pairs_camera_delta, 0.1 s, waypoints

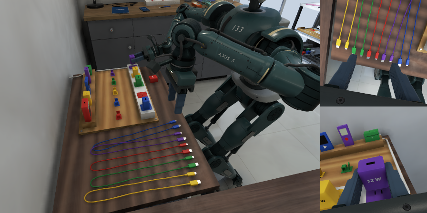R -158 -275 1202, -94 34 -3, -24 -61 75, 37. L 44 -10 627, -9 80 60, -25 -60 76, 56. Base. Camera 614, 0 -79 -62

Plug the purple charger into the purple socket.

R: position x=+2 y=+12 z=+8 rotation rx=+0.0 ry=+0.0 rz=-0.4 grip=-37 | L: position x=+0 y=+0 z=+0 rotation rx=-0.1 ry=+0.1 rz=+0.1 | base forward=+0 left=+0 turn_left=+0.0
